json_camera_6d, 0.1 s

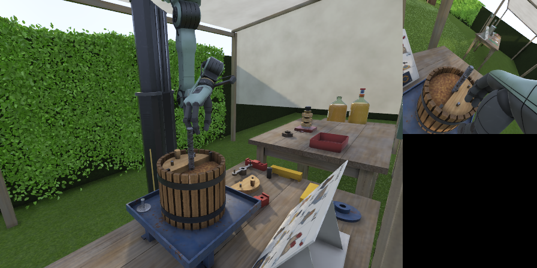R -2 -22 738, 5 98 20, -64 18 -75, 46, tips 19 24 149, 31 89 150, 8 89 150, -13 49 80. Base. Camera 519, -3 -97 -26
{"arm": {"position": [-0.002, -0.022, 0.738], "rotation": [0.770, 0.085, -0.632, -0.636, 0.185, -0.749], "gripper": 0.046, "thumb": [0.019, 0.024, 0.149], "index": [0.031, 0.089, 0.150], "middle": [0.008, 0.089, 0.150], "ring": [-0.013, 0.049, 0.080]}, "base": [0.000, 0.000, 0.000]}

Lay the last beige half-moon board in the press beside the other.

{"arm": {"position": [0.034, -0.003, 0.769], "rotation": [0.731, 0.119, -0.672, -0.681, 0.193, -0.706], "gripper": 0.046, "thumb": [0.019, 0.024, 0.149], "index": [0.031, 0.088, 0.150], "middle": [0.008, 0.089, 0.150], "ring": [-0.013, 0.048, 0.079]}, "base": [0.000, 0.000, 0.000]}
